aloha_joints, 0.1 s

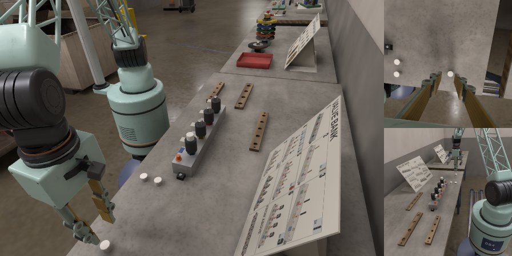R joints 152 39 94 1 48 -63, -688 -382 97, 2 0 -100, -100 0 -2, 44. Torso joints 37. Base. Camera -866 -736 582, 72 36 -59, 40 -91 -7
[2.657, 0.681, 1.637, 0.015, 0.845, -1.095, 0.25, 0.037, 0.000, 0.000, 0.000]

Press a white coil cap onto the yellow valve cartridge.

[2.659, 0.709, 1.662, -0.001, 0.767, -1.086, 0.25, 0.037, 0.000, 0.000, 0.000]
